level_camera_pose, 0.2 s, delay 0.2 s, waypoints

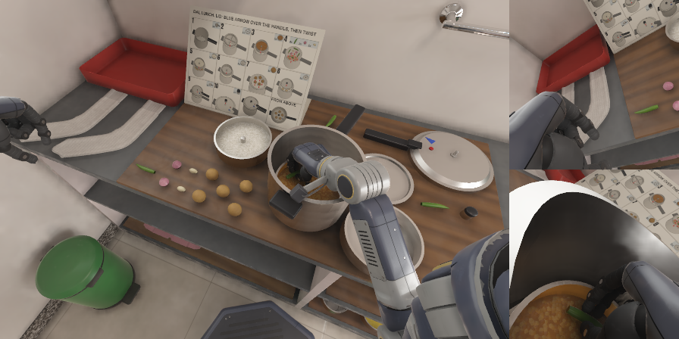R 112 539 375, -9 97 22, -38 -24 89, 9, tips 16 35 123, 23 58 125, 6 60 124, -10 40 61, -21 39 56. L -401 349 297, 0 100 0, -12 0 -99, 15, tips 15 -26 124, 15 -68 125, 7 -43 74, -10 -41 66, -22 -39 60. Base. Head -9 54. Camera 604, 0 81 58, 100 0 0
R528635344491597522462476589009t500500500i500500500m500500500r500500500l500500500 L400587324500600500488500401015t500500500i500500500m500500500r500500500l500500500 B500500500 E500500

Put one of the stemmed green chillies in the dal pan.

R528629344491597521462477590015t499496501i500503501m500502501r500500504l500500504 Lr500500499 E501500
